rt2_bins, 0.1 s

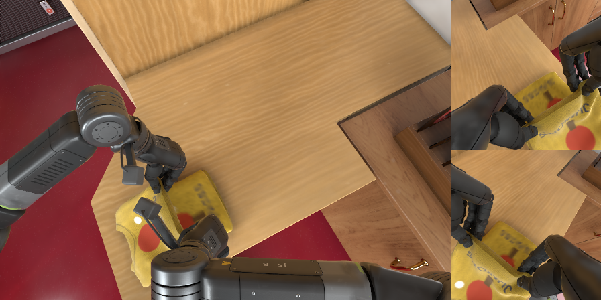R 363 60 961, -14 47 -87, 71 -57 -42, 1, tips 13 36 125, 20 52 126, 4 52 126, -13 48 122, -28 49 109. L 450 139 961, -46 18 -87, -50 76 42, 1, tips 18 -34 125, 21 -51 126, 3 -49 125, -12 -47 121, -28 -49 109. Base. Camera 361 -37 1532, 32 11 -94, 22 -97 -3

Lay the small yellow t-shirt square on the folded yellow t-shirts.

0 131 124 123 131 131 128 255 128 128 128 128 128 128 128 128 128 128 128 128 128 128 128 131 124 123 131 129 126 255 128 128 128 128 128 128 128 128 128 128 128 128 128 128 128 128 128 128
